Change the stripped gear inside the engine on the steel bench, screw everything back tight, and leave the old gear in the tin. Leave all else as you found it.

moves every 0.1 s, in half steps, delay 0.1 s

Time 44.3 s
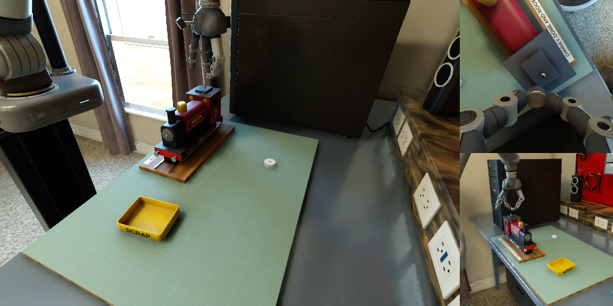C533 R488550451500600500463500593020t500477676i530594676m500520678r470600675e400451417

R530510500500600498500
R530512500500600498500
R528512500500600500500
R530512500500600500500
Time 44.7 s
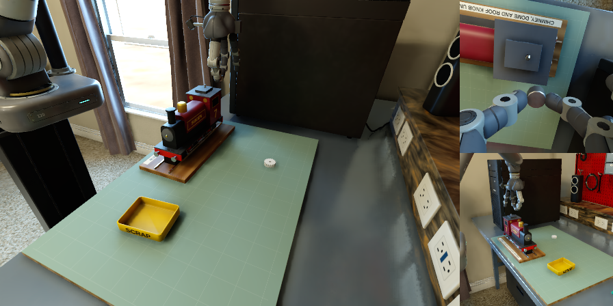C533 R495553451500600500548500588020t500477676i530594676m500520678r470600675e407455422

R530514500500598498500
R528514500500598498500
R528514498500600498500
R530516500500600500500
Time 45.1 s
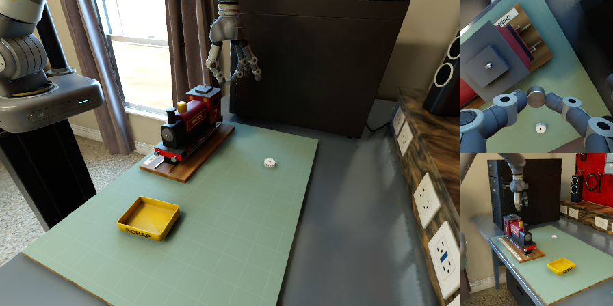C533 R501556451500600500592500538020t500477676i530594676m500520678r470600675e411457426

R530524500500600500500
R530532500500600498500
R528542500500598498500
R528554500500596498500
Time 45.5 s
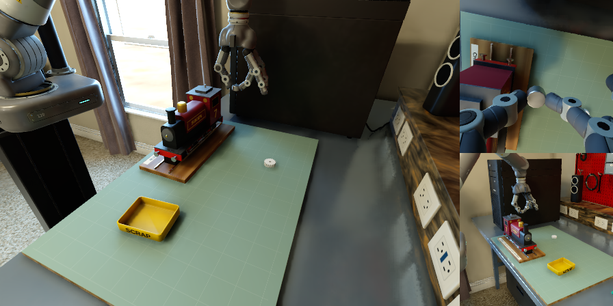C533 R508561451500600500593500462020t500477676i530594676m500520678r470600675e416462431

R530562500500596498500
R530566500500598498500
R530568498500600498500
R528572500500600498500
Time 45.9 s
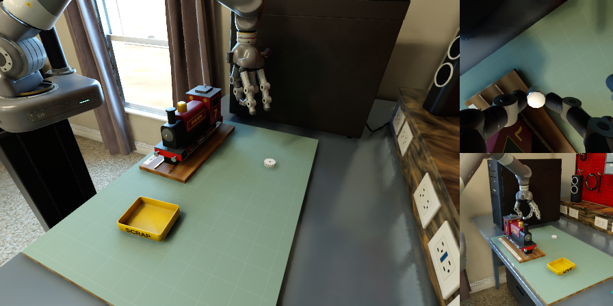C533 R515575450499600500541500409020t500477676i530595676m500520678r470600675e424470436

R528574500500596498500
R524578500500578498500
R516578498500556498500
R508560500500530498500
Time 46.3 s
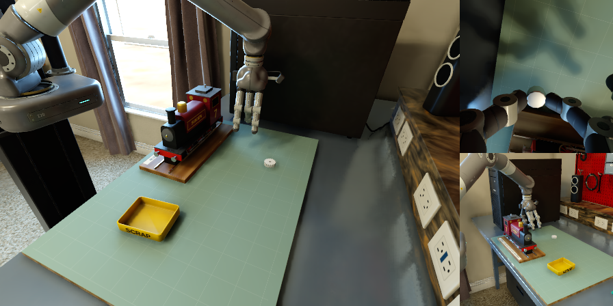C533 R521592450499600500472500404020t500477676i530594676m500520678r470600675e432481442

R502538500
R498522500
R498518498
R500510500
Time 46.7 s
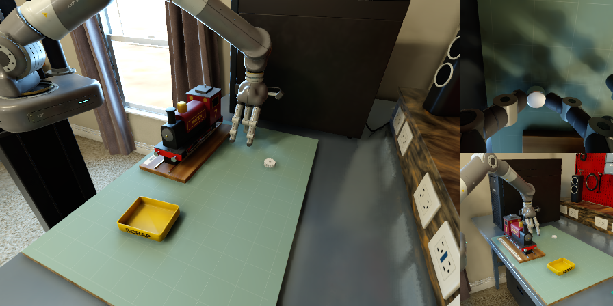C533 R522602450500600500459500409020t500477676i530594676m500520678r470600675e435486444

R500504500
hold
hold
Rt500506498m500491497
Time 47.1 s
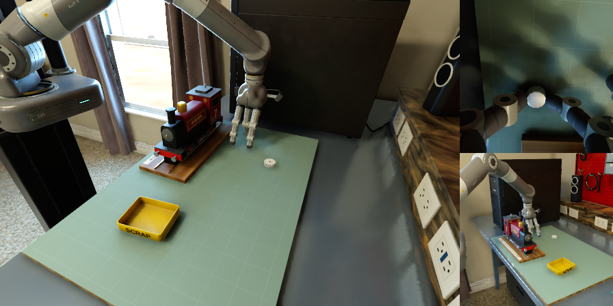C533 R522603450500600500460500408020t500477676i530594676m500520678r470600675e435486444

Rt500501500m500499500
Rt500498500m500501500
Rt500497500m500503500
Rt500496500m500503500
Rt500495500i500509496m500505500r500507496
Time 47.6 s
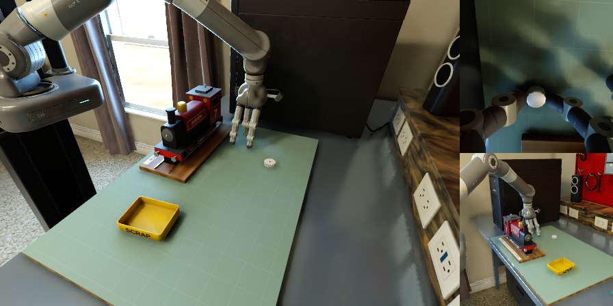C533 R522603450500600500460500408024t500475676i530594676m500522678r470600675e435486444

Rt500494500i500517491r500514491
Rt500494500i500517491m500503500r500514491
Ri500516489m500502500r500513491
Rt500497500i500514490r500512490
